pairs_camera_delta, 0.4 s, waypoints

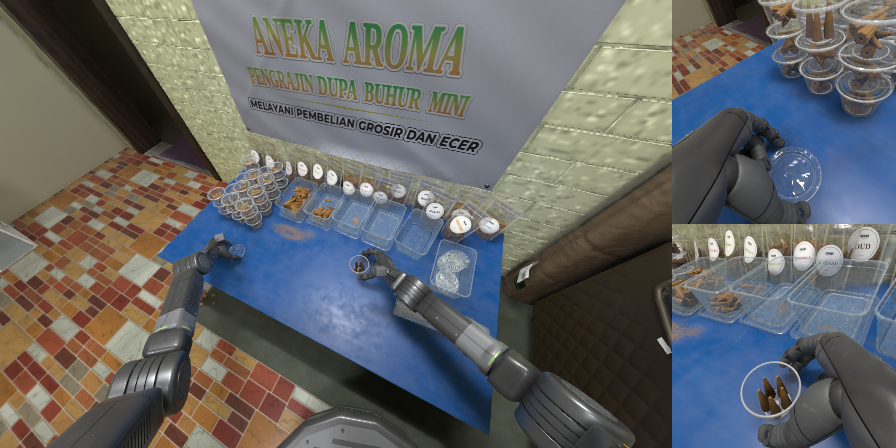R 90 144 760, -62 31 72, 25 -80 55, 66, tips 15 8 125, 24 89 126, 6 90 125, -10 40 66, -22 39 59. L -387 102 846, 38 28 88, 66 59 -47, 44, tips 15 -7 125, 15 -89 126, 6 -43 74, -10 -40 66, -21 -39 59. Camera 1027, -7 -58 -81

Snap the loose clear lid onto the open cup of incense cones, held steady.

R: position x=-3 y=+4 z=+7 rotation rx=+0.5 ry=+0.1 rz=+0.2 grip=+8 thumb thumb_x=+0 thumb_y=-6 thumb_z=-1 index index_x=+0 index_y=+3 index_z=-1 middle middle_x=+0 middle_y=+2 middle_z=+0 ring ring_x=+0 ring_y=+0 ring_z=+0 little little_x=+0 little_y=+0 little_z=+0 | L: position x=+1 y=+3 z=+4 rotation rx=-0.8 ry=+0.3 rz=-0.2 grip=+6 thumb thumb_x=+0 thumb_y=+5 thumb_z=+0 index index_x=+0 index_y=+0 index_z=+0 middle middle_x=+0 middle_y=+0 middle_z=+0 ring ring_x=+0 ring_y=+0 ring_z=+1 little little_x=+0 little_y=+0 little_z=+0
